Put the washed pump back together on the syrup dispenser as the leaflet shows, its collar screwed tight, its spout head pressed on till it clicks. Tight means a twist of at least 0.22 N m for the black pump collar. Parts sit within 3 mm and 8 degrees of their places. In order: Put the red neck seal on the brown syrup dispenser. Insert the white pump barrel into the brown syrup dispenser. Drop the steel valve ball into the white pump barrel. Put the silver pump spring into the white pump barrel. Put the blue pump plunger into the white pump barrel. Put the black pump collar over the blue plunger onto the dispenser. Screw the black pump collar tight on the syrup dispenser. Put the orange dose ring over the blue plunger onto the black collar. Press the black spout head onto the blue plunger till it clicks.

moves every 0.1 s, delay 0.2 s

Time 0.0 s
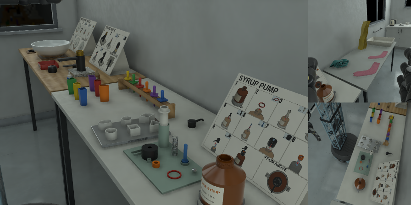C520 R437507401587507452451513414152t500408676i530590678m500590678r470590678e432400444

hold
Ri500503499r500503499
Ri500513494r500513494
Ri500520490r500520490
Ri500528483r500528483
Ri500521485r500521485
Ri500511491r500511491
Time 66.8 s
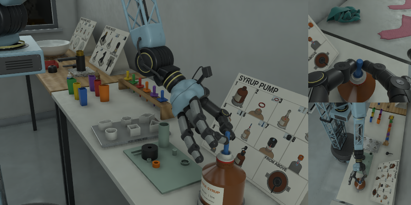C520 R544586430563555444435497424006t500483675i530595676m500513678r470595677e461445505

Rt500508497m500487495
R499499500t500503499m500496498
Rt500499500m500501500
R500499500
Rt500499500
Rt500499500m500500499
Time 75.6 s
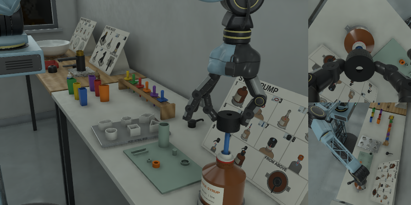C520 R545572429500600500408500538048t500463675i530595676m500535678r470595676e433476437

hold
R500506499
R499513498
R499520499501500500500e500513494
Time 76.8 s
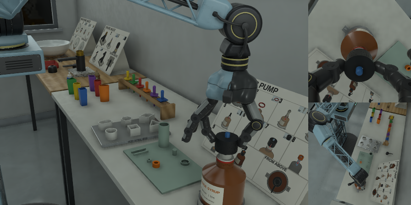C520 R545588428500600501408499538048t500463675i530595676m500535678r470595676e435485435

R500512501e500509497
R499509500
R499506499
R500503500
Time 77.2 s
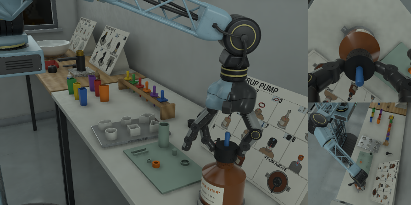C520 R545594428500600501408499538048t500463675i530595676m500535678r470595676e436488434

hold
hold
R500501500500511500500
R499501500500524500500
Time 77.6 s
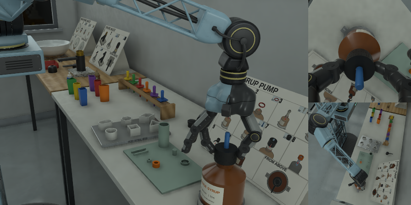C520 R545594428500600501408500538048t500463675i530595676m500535678r470595676e436488434

R499502501500537500500e509477516
R499502501500544500500e517463529
R499501501500547500500e518464531
R499501501500547500500
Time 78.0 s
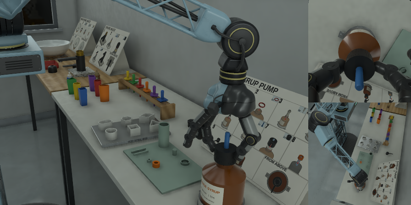C520 R545594429501600501442500581048t500463675i530595676m500535678r470595676e440479440

R499501501500547500500
R500501501500546500500
R500501501500546500500
R500501501500546500500e509492513
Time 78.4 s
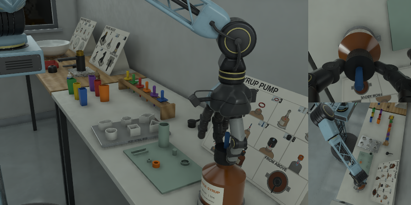C520 R545594429501600500506499600048t500463675i530595676m500535678r470595676e444471449

R500501501500547500500
R500501501500547500500
R501501500500548500500
R501501500500548500500
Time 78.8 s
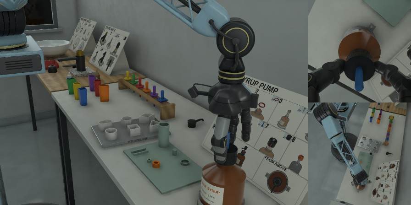C520 R545594429501600500561499579048t500463675i530595676m500535678r470595676e448467455

R501501500500548500500e510495515
R501501500500547500500
R501501500500547500500
R501501500500548500500
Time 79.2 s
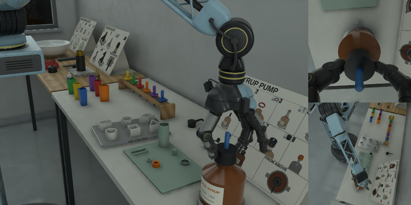C520 R545594429501600500598499521048t500463675i530595676m500535678r470595676e452464462

R501501499500548500500
R501501499500548500500e511499515
R501501499500549500500
R501501499500550500500
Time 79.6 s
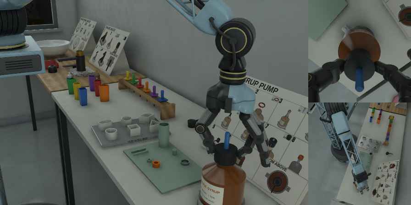C520 R546595429500600500584499445048t500463675i530595676m500534678r470595676e456463469

R501501499500550500500
R500501499500550500500
R500501498500549500500e511501515
R500501498500549500500
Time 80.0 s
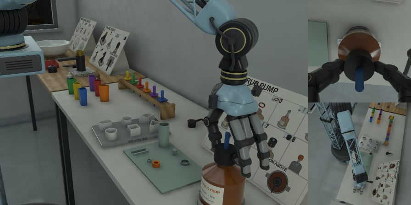C520 R546595429500600500534500406048t500463675i530595676m500534678r470595676e461462476

R500501498500550500500
R500501499499550500500e510502516
R500501499500550500500
R499501499500550500500
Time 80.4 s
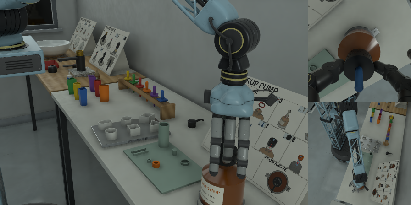C520 R546595429500600500463500407048t500462675i530595676m500534678r470595676e465463483

R499501499500549500500
R499501499500549501500
R499501499500550500500
R500501499500549500500
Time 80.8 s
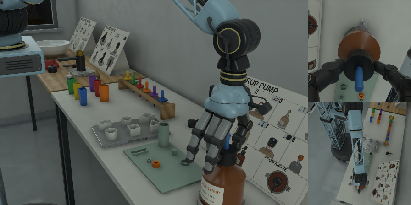C520 R546595429500600501411500455048t500462675i530595676m500534678r470595676e469464490

R499500500500548500500e509505514
R499501500500547500500
R499501500500547500500
R499501500500544500500
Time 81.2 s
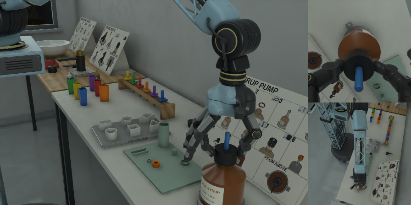C520 R545595429501600501403500524048t500462675i530595676m500534678r470595676e472466496

R499501499500536501500e513512521
R499501499500525501500t500510498m500485496e516516527
R500500500499513500500t500502500m500496500
R500499500499504500500t500499500m500499500
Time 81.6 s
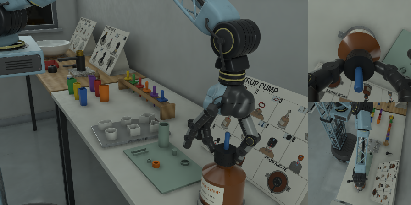C520 R545595429500600501430500571049t500462675i530595676m500535678r470595676e478470505

Rt500499500m500499500
Rt500499500m500500499
Rt500498500
Rt500496500m500502500
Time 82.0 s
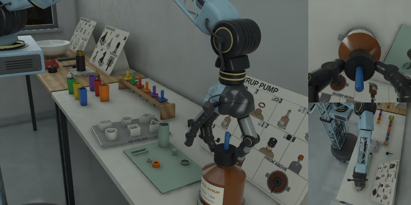C520 R545595429500600500431500572053t500461676i530595676m500537678r470595676e478471507

Rt500493500i500512494m500507500r500512494
R500501500500496500500t500495500i500517491m500507500r500517491
R500501500500486500500t500497500i500520488m500504500r500517490
R500501499500474500500i500516489r500516489
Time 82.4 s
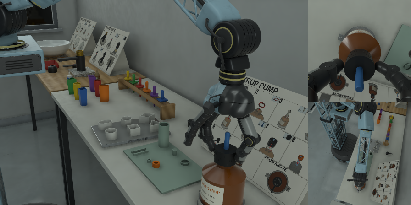C520 R545595429500600500429500571063t500456676i530605672m500542678r470605671e478471507

R500500499500463500500i500513490r500513490
R500500499500456500500r500510492
R500500499500453500500i500505496
R500500499501453500500
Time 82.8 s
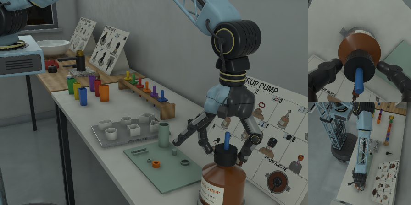C520 R545595428500600500404500529064t500455675i530622659m500543678r470622659e476469502

R500500500501453500500i500501499
R500500500500452500500r500501499
R500500501500452500500i500501499
R500500501500452500500
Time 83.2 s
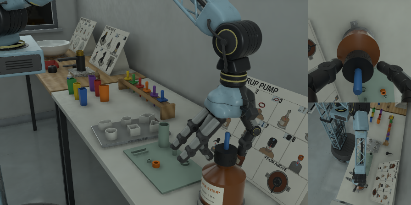C520 R545596428499600500412500452064t500455675i530623659m500543678r470624657e473466496

R500500501500451500500
R501500501501451500500
R501500501501451500500
R500500501500450500500
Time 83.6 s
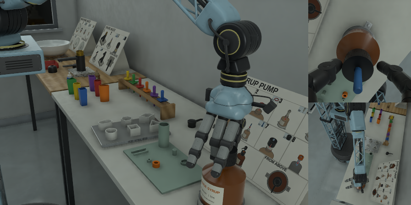C520 R546596428499600500457500410064t500455675i530623659m500543678r470625657e469464490

R500500501500450500500
R500499501501451500500
R500499501501451500500
R499499501500451500500
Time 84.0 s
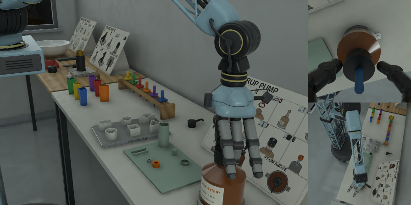C520 R546596429499600500536500407064t500455675i530623658m500543678r470625657e465463483

R499499502500451500500e487498481
R500500501501450500500
R499501500501450500500
R499500501501451500500
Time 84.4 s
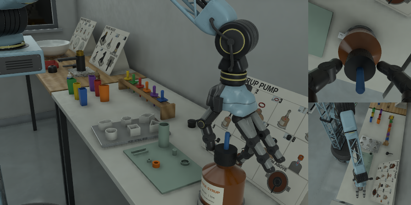C520 R546595429500600499585500447064t500455675i530623658m500543678r470625657e461462475

R499499502500451500500
R499500500500452500500
R499501500501452500500i500502498
R499500500501453500500
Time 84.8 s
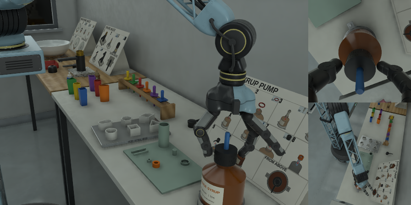C520 R545596429500600499597500524064t500455675i530623658m500543678r470625657e456463469

R499499500500453500500
R499500500500453500500
R499500500500452500500i500503497e488507480
R499500499501452500500
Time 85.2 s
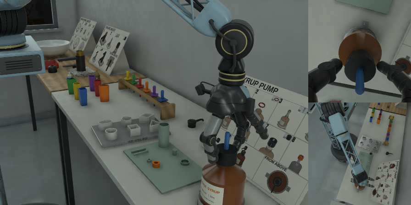C520 R545595429500600500565500576064t500455675i530623659m500543678r470625657e452465462

R499500499501453500500
R500500499500453500500
R500500500500453500500
R500500499500454500500
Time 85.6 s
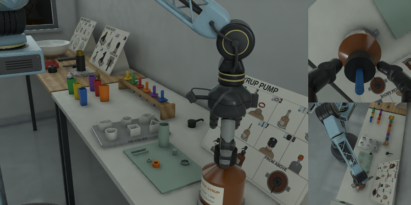C520 R545595429500600500501500600064t500455675i530622659m500543678r470625657e448468454

R500500499501455500500
R500500500501455500500
R500500500500454500500i500502498e490514483
R501500499500458499500t500504500m500496500
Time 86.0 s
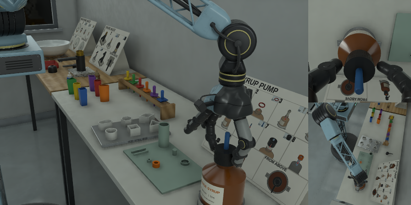C520 R545596429500600501439499579064t500455675i530622659m500543678r470625657e445472448

R500501500500466500500t500507500m500493500e492513486
R501500500500478500500t500510500i500503497m500490500
Rt500507500m500494500
R500499500500498500500t500503500i500502498m500495499r500498502
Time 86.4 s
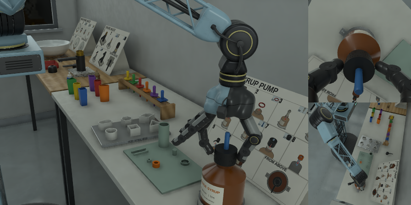C520 R545596428500600500408500540053t500460676i530621660m500537678r470625657e442477443

Rt500507499i500499500m500488497r500493506
Rt500513497i500496503m500480494r500493506
R500499501500508500500i500494505r500492506
R500499501500519499500t500517496i500495504m500478494r500492506
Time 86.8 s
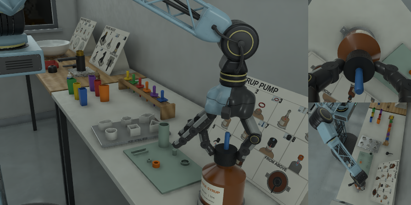C520 R545596428500600500407500538049t500462676i530616664m500534678r470620661e441478443

R500498501500530499500i500496503r500492506
R500498501500539500500t500516496r500492505
R500499501500545500500i500497502r500492505
R500498502500546500500t500515496r500492505
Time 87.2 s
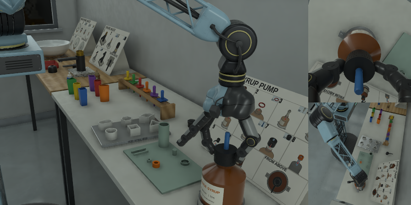C520 R545596428500600501430500571048t500463676i530610669m500534678r470610668e443474446

R500498501500546500500r500492505e507490513
R501499501500546500500i500499500r500493504
R501498501500547500500
R501498501499548500500i500497501
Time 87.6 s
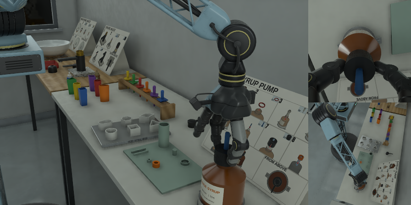C520 R545596429501600501489499599048t500463676i530608670m500535678r470601674e446470451

R501498501499548500500i500494503r500498501
R502499501499547500500i500493504e508492515
R502499500500547500500i500493504
R502498500500548500500
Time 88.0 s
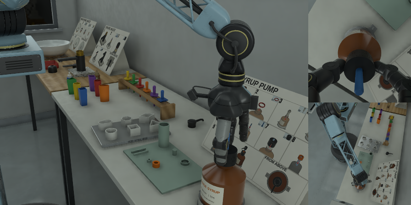C520 R545596429501600500556500583048t500463676i530602673m500534678r470598675e450466458

R502498500499548500500
R502499500499548500500
R501499499499548500500
R501498499499548500500
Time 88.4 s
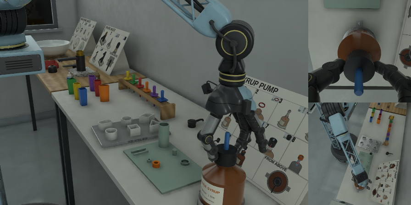C520 R546596430501600500598500519048t500463676i530598675m500534678r470598675e454464465

R501498499500549500500
R501498498500549500500e509499515
R501499498500550500500
R500499498499550500500
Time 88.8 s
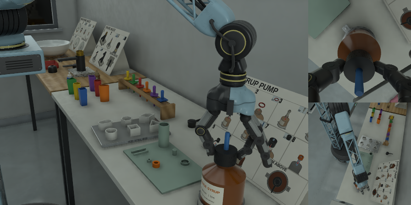C520 R546596429500600500591500458048t500462676i530598675m500534678r470598675e459463473

R500498498499550500500
R500498498500549500500
R500499498500549500500
R499499498500550500500
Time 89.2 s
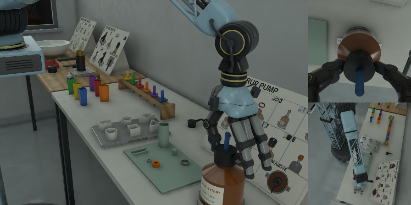C520 R546596429500600500532500405048t500462676i530598675m500534678r470598675e463463480

R499498499500550500500e509502514
R499498499500550500500
R499499499500550500500
R499499499500549500500
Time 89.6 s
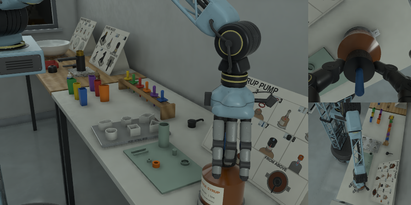C520 R546596429500600500460500408048t500462676i530598675m500534678r470598675e467464487

R498498499500549500500
R498498500500549500500
R499499500500548500500
R499498500500547500500
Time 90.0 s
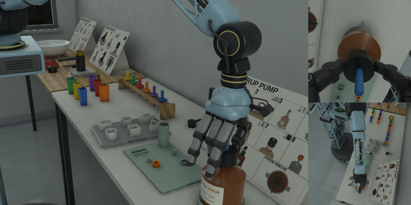C520 R546596428500600500414500450048t500462676i530598675m500534678r470598675e472466494

R499498500500547500500e507504513
R499499500500548500500
R499499501500548500500
R499498501500546500500
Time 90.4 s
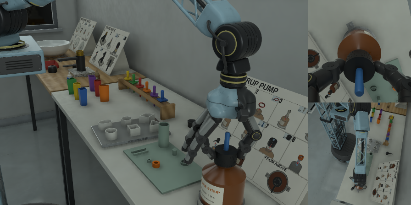C520 R545596428500600501401500517048t500462676i530598675m500534678r470598675e475468500

R500498501500540500500
R500499501499531500500t500512498i500499500m500483496r500499500
R500498501499517500500t500504499m500494499e505505511
Rt500499500i500501500m500499500r500501500
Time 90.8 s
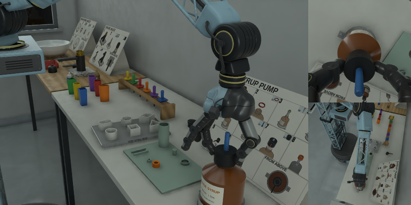C520 R545596429500600501427500568048t500463676i530597676m500534678r470597676e478471505

R500498500i500501500m500500499r500501500
R500498500500500500500t500499500m500500499
Rt500499500m500500499
Rt500496500m500502500
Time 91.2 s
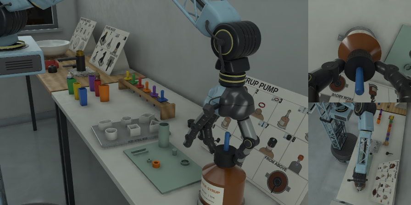C520 R545596429500600500431500572053t500461676i530598675m500537678r470598676e479472507

Rt500493500i500509495m500506500r500509495
R499500500500498500500t500494500i500515491m500507500r500515491
R500500500500488500500t500497500i500519487m500504500r500519487
R500501499500476500500i500517488r500517488
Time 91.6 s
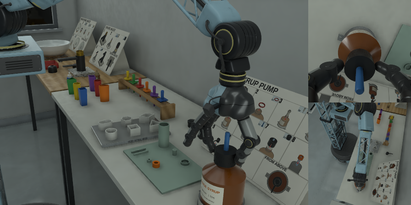C520 R545596429500600500430500571062t500456676i530606671m500541678r470605671e479472507

R500500499500465500500i500512491r500512491
R499500499500457500500i500507494r500507494
R500500499500453500500i500503497r500503497
R500500499500453500500i500502498r500502498
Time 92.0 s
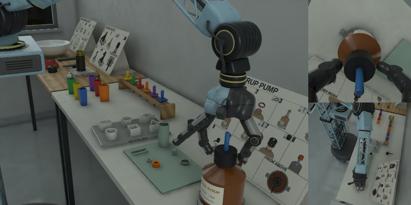C520 R545596428500600500405500532064t500455676i530623659m500543678r470623659e476469503

R500500500501453500500i500505496r500503497
R500500501501452500500r500505496
R500501501500452500500i500502498
R501501500500452500500r500503497
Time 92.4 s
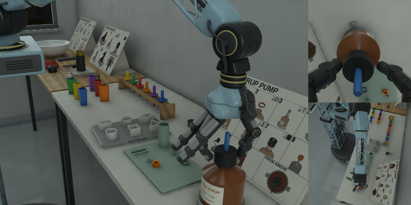C520 R545596428499600501407500464064t500455676i530624657m500543678r470622660e473467496

R501500501501451500500
R500499500501451500500
R500499501500451500500
R500500502500451500500
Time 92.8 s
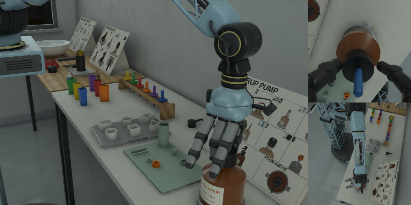C520 R546596428499600500454500411064t500455676i530624657m500543678r470625657e470465490

R500500501501450500500
R500500501501450500500
R500499501501451499500
R500499502500451500500e487497480
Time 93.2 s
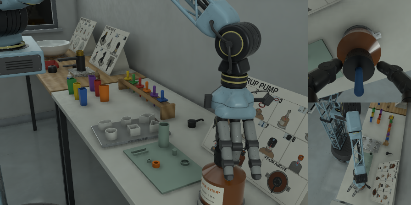C520 R546597428499600500525500403064t500455676i530624657m500543678r470625657e466464483

R499499501500451500500
R499500500501451500500
R499500501501450500500
R499500501500450500500
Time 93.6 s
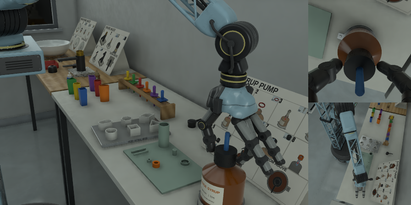C520 R546596429500600499587500451064t500455676i530624657m500543678r470625657e461463475

R499500501500451500500
R499500500501452500500
R499500500501452500500
R499500500500453500500
